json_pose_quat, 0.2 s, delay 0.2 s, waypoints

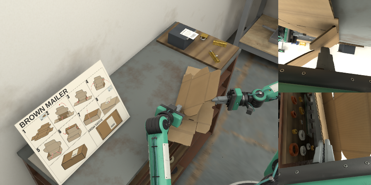R 491 -132 826, 73 69 -2, 1 1 100, 2. L 568 54 879, 11 -91 -39, 99 12 0, 0. Base. Camera 157 809 1891, 44 -52 -74, -76 -65 0
{"right": {"position": [0.491, -0.132, 0.826], "rotation": [0.278, 0.281, 0.655, 0.644], "gripper": 0.002}, "left": {"position": [0.568, 0.054, 0.879], "rotation": [0.410, 0.554, 0.624, -0.367], "gripper": 0.000}, "base": [0.000, 0.000, 0.000]}

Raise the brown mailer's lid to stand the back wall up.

{"right": {"position": [0.492, -0.130, 0.825], "rotation": [0.279, 0.281, 0.655, 0.644], "gripper": 0.000}, "left": {"position": [0.547, 0.038, 0.857], "rotation": [0.370, 0.581, 0.642, -0.336]}, "base": [0.000, 0.000, 0.001]}
